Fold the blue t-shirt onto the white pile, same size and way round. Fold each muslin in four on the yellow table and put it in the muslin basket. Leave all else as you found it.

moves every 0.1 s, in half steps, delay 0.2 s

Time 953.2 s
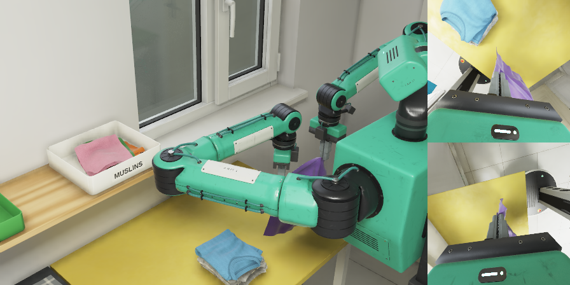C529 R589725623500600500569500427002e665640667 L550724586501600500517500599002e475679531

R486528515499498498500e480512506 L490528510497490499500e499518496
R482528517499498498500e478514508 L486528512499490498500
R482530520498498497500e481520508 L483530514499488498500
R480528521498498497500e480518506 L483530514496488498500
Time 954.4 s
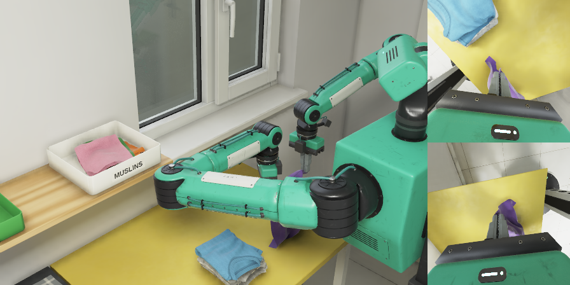C529 R577745636504600495571493430002e653651670 L541744596505600494492506599002e476689530

R478528525499498498500 L481530518497486499500
R477528526499498498500 L479530519497486499500
R477528526499500498500e470516499 L479528519497486499500
R477528526498500497500 L478528520494486499500
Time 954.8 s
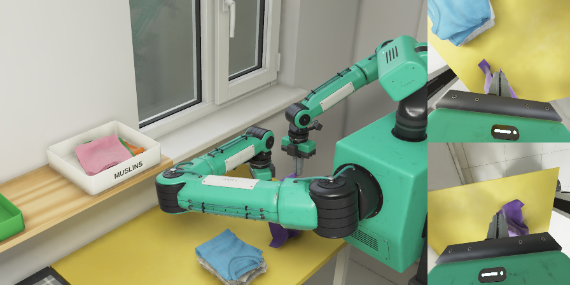C529 R572752641506600493572491432002e648656671 L537751601507599492482509598002e477693531

R477526526499498498500 L478528520494486499500
R477526526499498498500 L479528519497488499500
R477526526 L479528519497488499500
R478524525499498498500 L476528519496486501500e509508513
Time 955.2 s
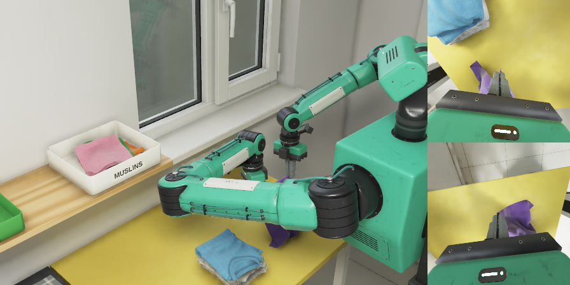C529 R567758647508599491573488432002e643660671 L532757606509599490473513595002e478697532

R479524526 L479526519496486501500e510508515
R478524525499500498500 L479524519496488501500e510510515
R478524525499500498500 L479524519496488501500e510510515
R478522525 L478524520496488501500
